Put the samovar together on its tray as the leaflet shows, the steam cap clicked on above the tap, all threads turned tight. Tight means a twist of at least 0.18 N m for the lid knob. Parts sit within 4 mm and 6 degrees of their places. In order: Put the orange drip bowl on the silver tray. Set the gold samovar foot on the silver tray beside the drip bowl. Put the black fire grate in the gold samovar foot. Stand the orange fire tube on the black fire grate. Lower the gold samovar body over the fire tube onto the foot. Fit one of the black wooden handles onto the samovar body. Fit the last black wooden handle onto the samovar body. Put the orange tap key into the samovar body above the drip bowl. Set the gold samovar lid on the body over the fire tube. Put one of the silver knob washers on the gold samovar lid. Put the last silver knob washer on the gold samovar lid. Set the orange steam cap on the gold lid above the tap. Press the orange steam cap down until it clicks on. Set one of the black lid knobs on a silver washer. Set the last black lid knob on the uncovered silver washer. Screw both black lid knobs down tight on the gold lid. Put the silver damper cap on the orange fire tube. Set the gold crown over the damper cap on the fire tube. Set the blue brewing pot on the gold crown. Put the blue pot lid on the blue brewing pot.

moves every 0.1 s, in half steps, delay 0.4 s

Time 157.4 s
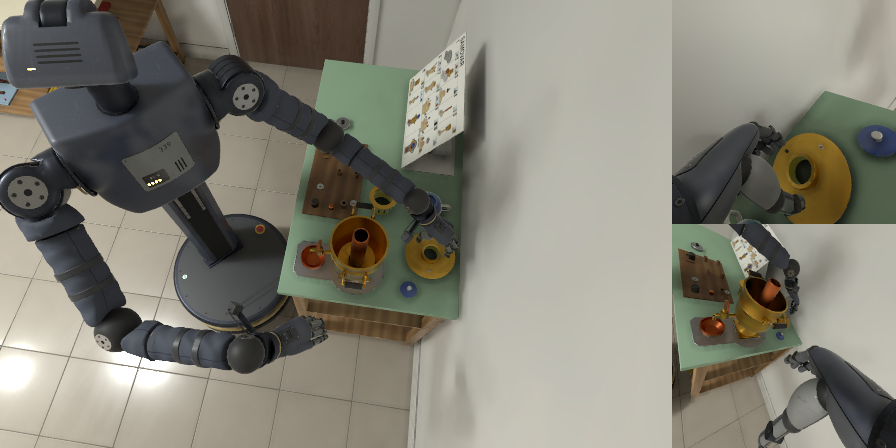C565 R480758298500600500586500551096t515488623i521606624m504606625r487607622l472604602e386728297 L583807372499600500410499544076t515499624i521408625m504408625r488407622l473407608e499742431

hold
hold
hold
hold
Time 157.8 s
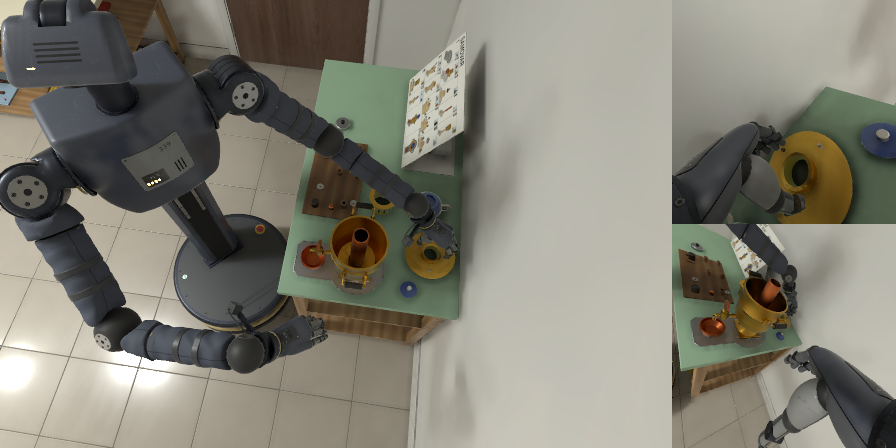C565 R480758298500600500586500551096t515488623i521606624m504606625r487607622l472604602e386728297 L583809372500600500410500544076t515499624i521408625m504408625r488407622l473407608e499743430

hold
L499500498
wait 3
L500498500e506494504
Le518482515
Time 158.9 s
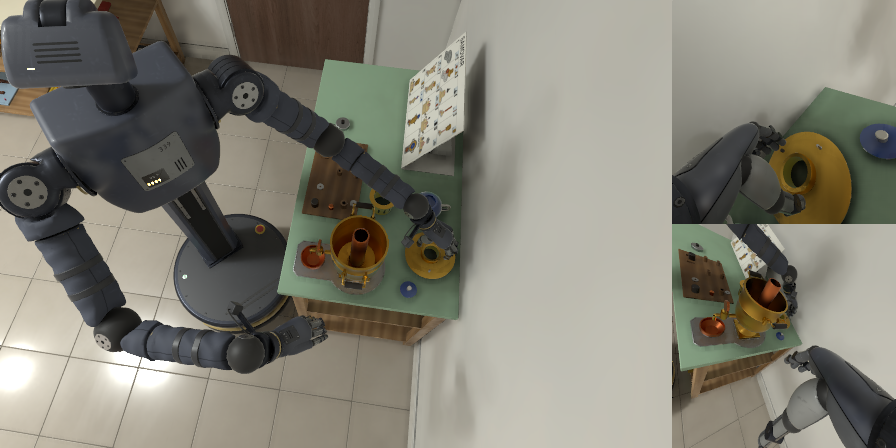C565 R480758298500600500586500551096t515488623i521606624m504606625r487607622l472604602e386728297 L583809372500600500410500544076t515499624i521408625m504408625r488407622l473407608e501741431

Le528466514
Le527468510
Le526468508
Le525468505
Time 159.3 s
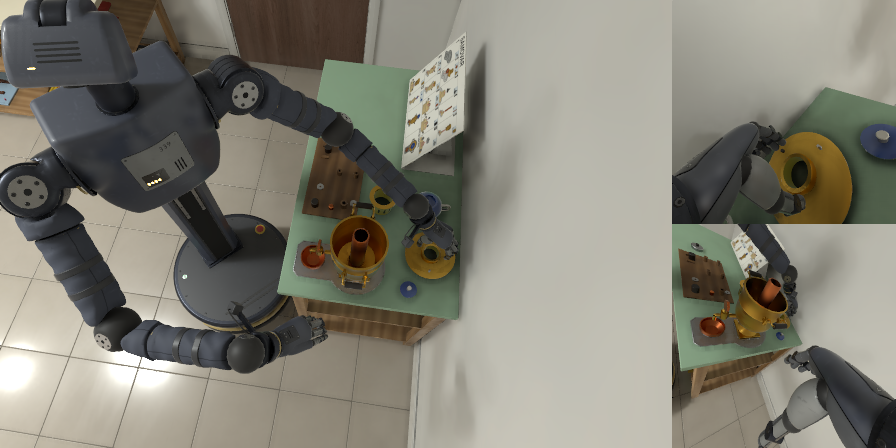C565 R480758298500600500586500551096t515488623i521606624m504606625r487607622l472604602e386728297 L583809372500600500410500544076t515499624i521408625m504408625r488407622l473407608e507734435

Le520472502
hold
hold
hold
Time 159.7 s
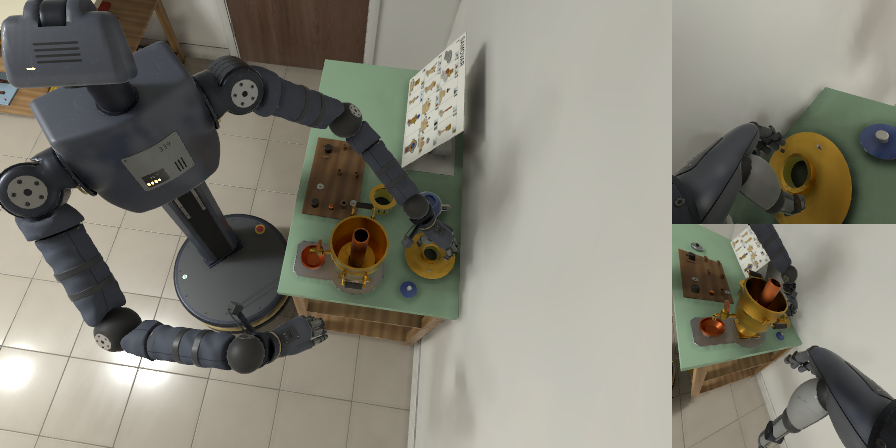C565 R480758298500600500586500551096t515488623i521606624m504606625r487607622l472604602e386728297 L583809372500600500410500544076t515499624i521408625m504408625r488407622l473407608e512727437

L498522501
L498542501501498502500
L498542501
L500530500
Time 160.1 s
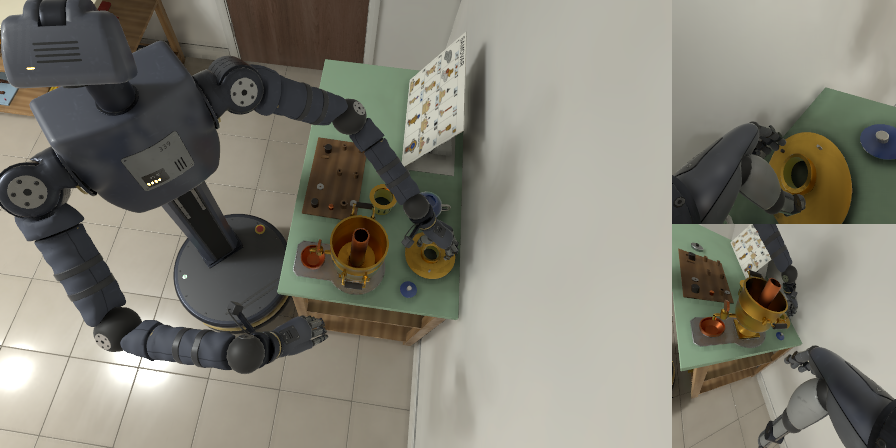C565 R480758298500600500586500551096t515488623i521606624m504606625r487607622l472604602e386728297 L583809372500600500410500544076t515499624i521408625m504408625r488407622l473407608e514726437

L499516498
L500504500
hold
hold
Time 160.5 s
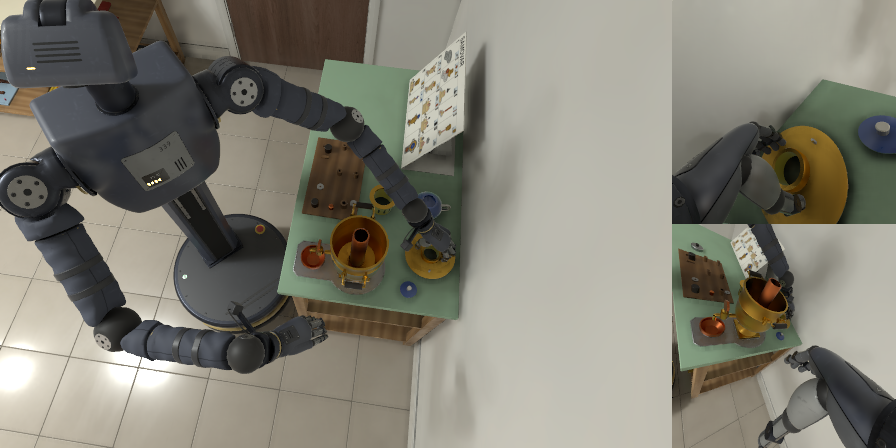C565 R480758298500600500586500551096t515488623i521606624m504606625r487607622l472604602e386728297 L583817372499600500410499543076t515499624i521408625m504408625r488407622l473407608e512729432

Lt500495500i500506500m500504500r500504500l500504501
Lt500487500i500514500m500512500r500512500l500512501
Lt500487500m500512500l500513501
Lt500488500i500511500m500512500r500512500
Lt500497500i500501500m500498500r500504500l500499499
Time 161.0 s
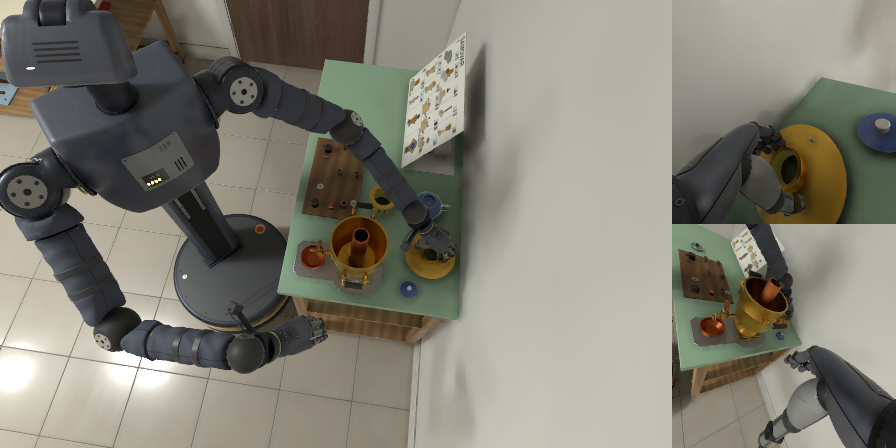C565 R480758298500600500586500551096t515488623i521606624m504606625r487607622l472604602e386728297 L583817372499600500410499543076t515499624i521408625m504408625r488407622l473407608e512730431

Lt501489500i500504500m500499500
Lt501480498i500508499m500500499
Lt501480498i500510499m500503499
L500494500500502500500t501480497i500514499m500507499r500502500l500503500
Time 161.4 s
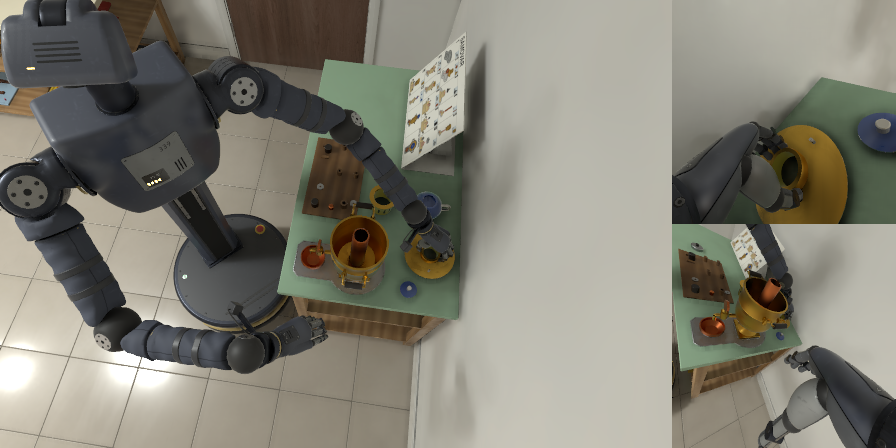C565 R480758298500600500586500551096t515488623i521606624m504606625r487607622l472604602e386728297 L583817372499600500410499543058t515491624i521418625m504418625r488420622l473421609e512730431

L499468496500510500500m500508499r500503500
L495438491499522498500t501481497i499515499
L487418487499540498500t501480497
L480414483500556500500
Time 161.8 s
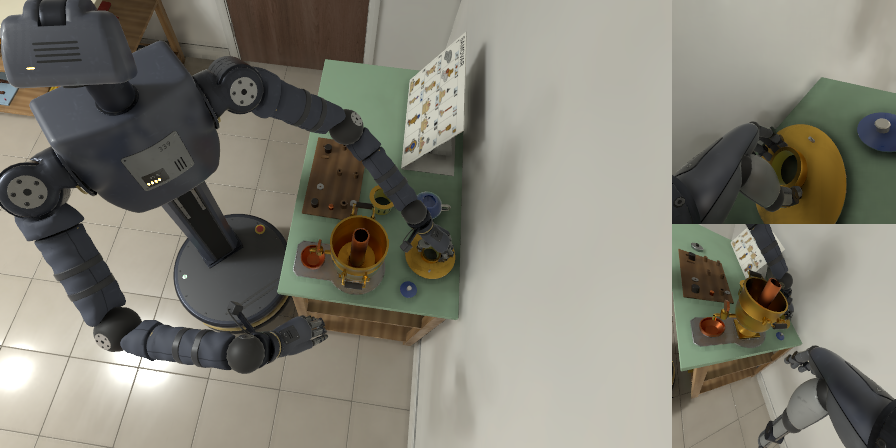C565 R480758298500600500586500551096t515488623i521606624m504606625r487607622l472604602e386728297 L583817372499600500410499543057t515488624i521416625m504416625r488421622l473419609e512729432

L479412480500564500500
L480414477501566502500
L480414477501566502500
L480412477498566501500
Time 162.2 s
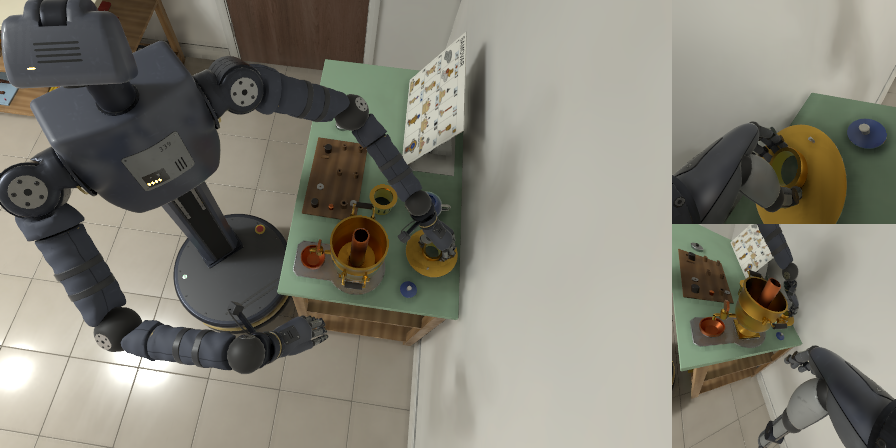C565 R480758298500600500586500551096t515488623i521606624m504606625r487607622l472604602e386728297 L581804370500600500421500562056t515488624i521417625m504417625r488423622l473421609e515723439

L481412479498566501500
L480412477498566501500
L480414477498566501500
L480414477501566502500
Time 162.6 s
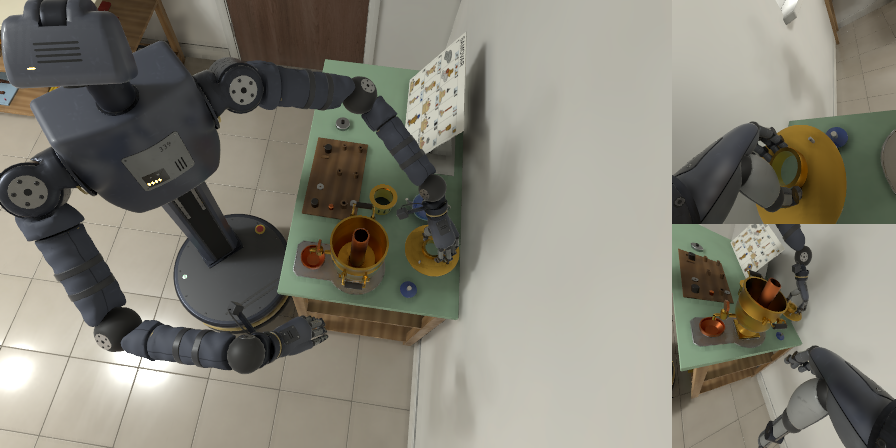C565 R480758298500600500586500551096t515488623i521606624m504606625r487607622l472604602e386728297 L576784365500600501465499594056t515488624i521417625m504417625r488423622l473421609e520711444

L479414475501566502500
L478414478500566500500
L472420478500566500500
L466430480501566502500
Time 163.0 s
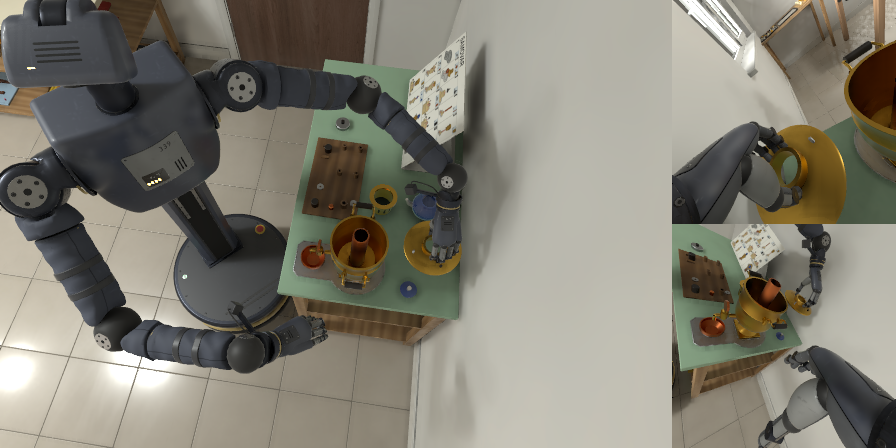C565 R480758298500600500586500551096t515488623i521606624m504606625r487607622l472604602e386728297 L572766360500600500514500599056t515488624i521417625m504417625r488423622l473421609e523708438

L454444481501566502500e512478446
L444458483500566500500e508482460
L431474487500564500500e503496472
L421486490501564502500e499502479
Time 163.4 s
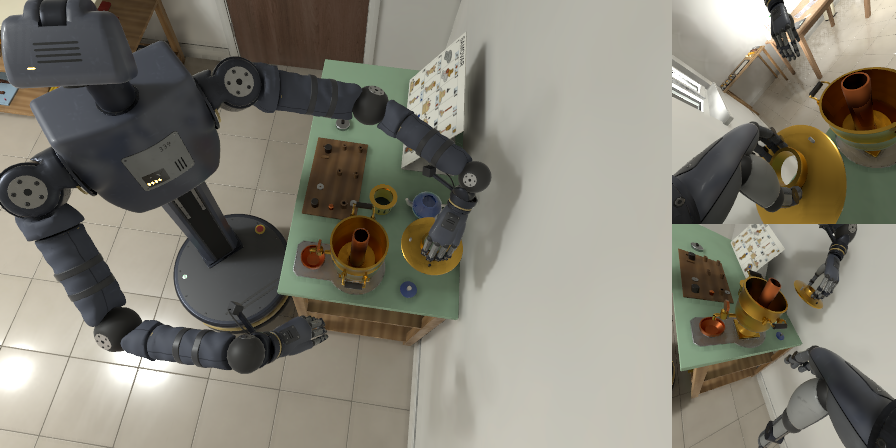C565 R480758298500600500586500551096t515488623i521606624m504606625r487607622l472604602e386728297 L567750356500600500559500581056t515488624i521417625m504417625r488423622l473421609e526704426

L417496496501566502500
L417498504500566500500
L417500517502564499500e502494508
L420498526502564499500e508472518
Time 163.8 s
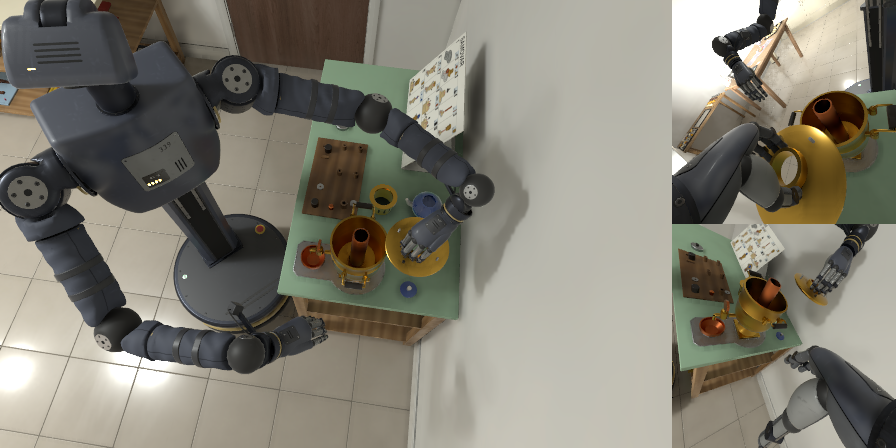C565 R480758298500600500586500551096t515488623i521606624m504606625r487607622l472604602e386728297 L552744353500600500590500543056t515488624i521417625m504417625r488423622l473421609e527702420

L422496538501564502500e509468522
L425500541501562502500e506474523
L444514533501548502500e503482516
L463524523501530502500e501496508
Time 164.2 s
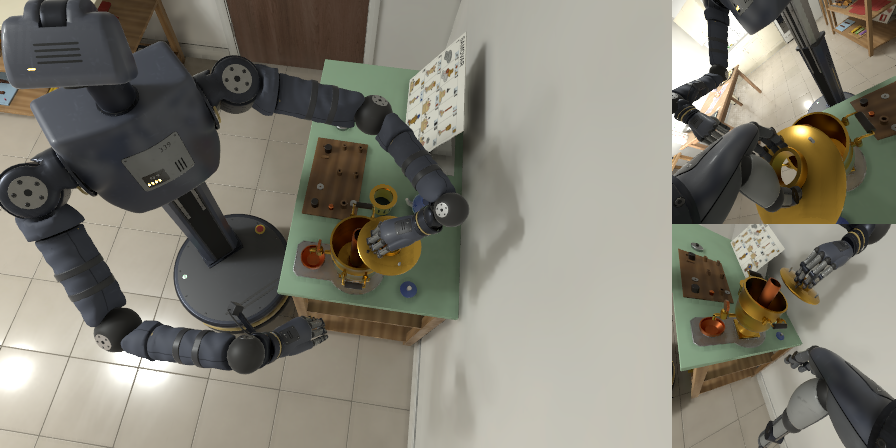C565 R480758298500600500586500551096t515488623i521606624m504606625r487607622l472604602e386728297 L535744356501600500600499495056t515488624i521417625m504417625r488423622l473421609e528700421

L481520513501514502500e499502504
L493508504501506502500
hold
hold
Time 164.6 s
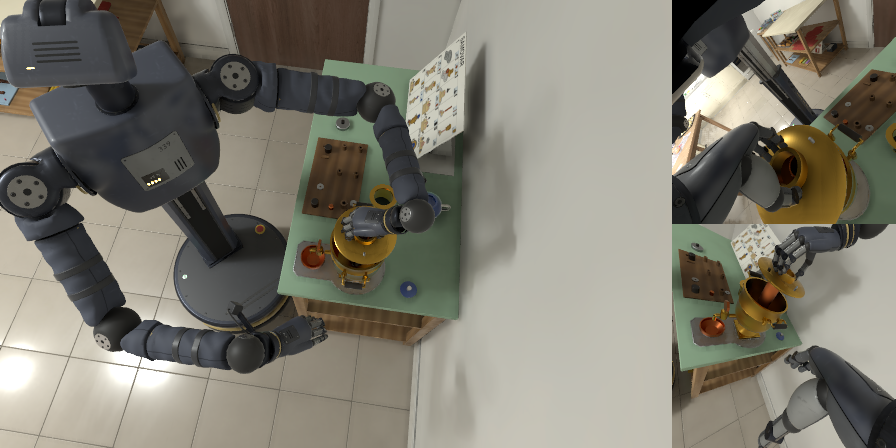C565 R480758298500600500586500551096t515488623i521606624m504606625r487607622l472604602e386728297 L523747363501600500592499460056t515488624i521417625m504417625r488423622l473421609e528697425

hold
hold
hold
L501508502
L501520502501500497500
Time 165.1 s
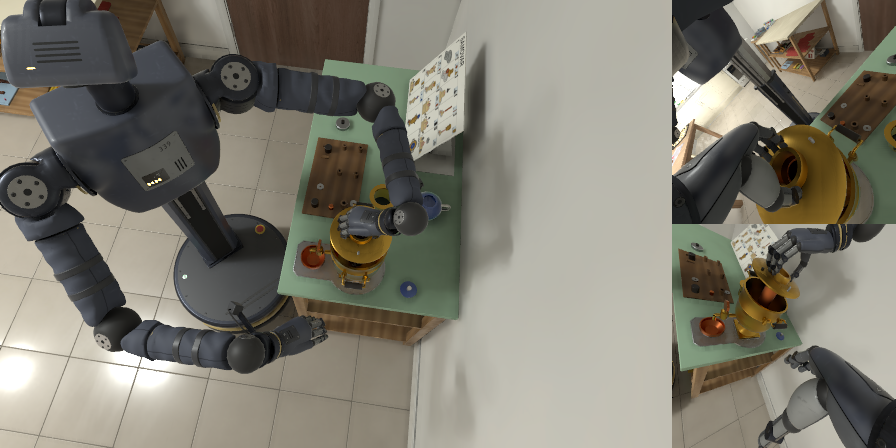C565 R480758298500600500586500551096t515488623i521606624m504606625r487607622l472604602e386728297 L522748364500600500590500457056t515488624i521417625m504417625r488423622l473421609e528697425

L499528503
L498534501
L500548500
L500556500
L498546501
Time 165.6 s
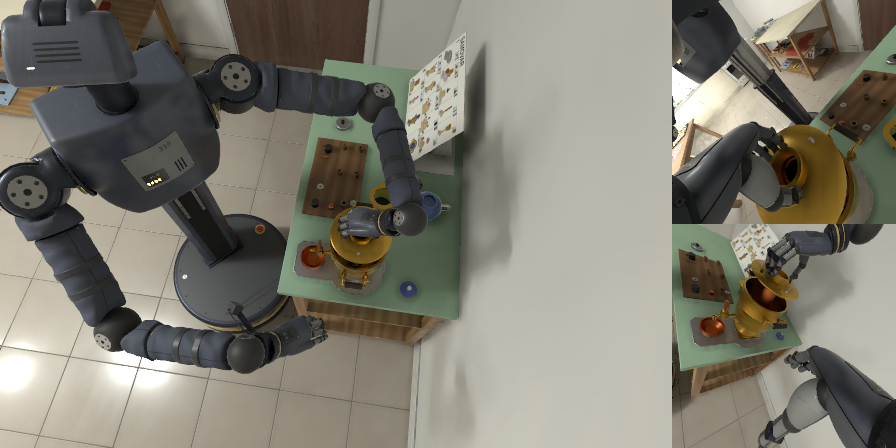C565 R480758298500600500586500551096t515488623i521606624m504606625r487607622l472604602e386728297 L522750364500600500591500457056t515488624i521417625m504417625r488423622l473421609e528698425

L498528501
L498512501500500500500
hold
hold
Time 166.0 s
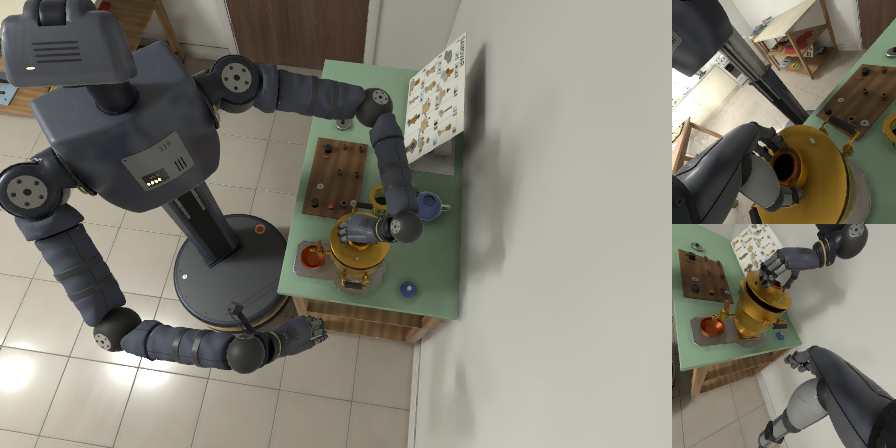C565 R480758298500600500586500551096t515488623i521606624m504606625r487607622l472604602e386728297 L522760364501600501590500457056t515488624i521417625m504417625r488423622l473421609e527701424

hold
R472494490500516500500 L500502500t500485498i500511499m501505500
R439486480500532500500 Lt500495500i500504500m500502500
R414484474500544500500 Lt500501500i500499500m500499500r500499500l500499500
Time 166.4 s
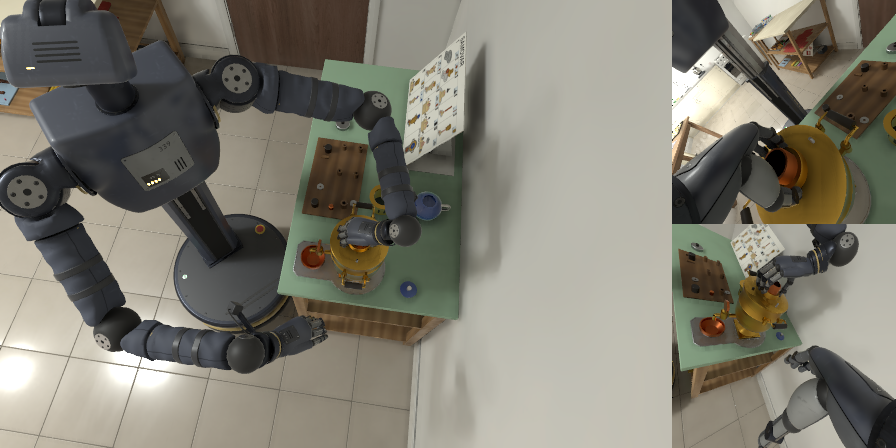C565 R480758298500600500586500551096t515488623i521606624m504606625r487607622l472604602e386728297 L522764364501600501591500458056t515488624i521417625m504417625r488423622l473421609e527703424

R403484468502550499500 L497496499t500502500i500498500m500498500r500497500l500497500
R399490468502552499500 L500468500t500503500i500496500m500496500r500496500l500496500
R399494468501554502500 L500438500t500503500i500495500m500495500r500495500l500495500
R397498468501554502500 L500424500t500507500i500493500m500494500r500487500l500489499
